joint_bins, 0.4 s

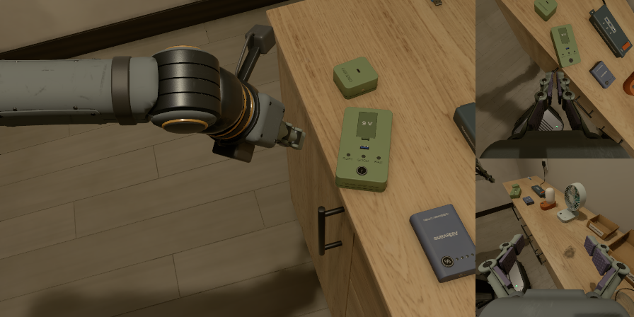R joints -6 41 71 118 -66 79, 471 -318 221, 48 79 -37, 84 -54 -4, 106. L joints -27 29 110 3 -57 -111, 397 380 150, 46 25 -85, 73 -66 20, 6. Torso joints 945. Camera 309 -20 703, 3 57 -82, 96 -23 -13

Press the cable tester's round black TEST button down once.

127 128 129 129 128 128 255 169 99 56 107 187 105 1 128
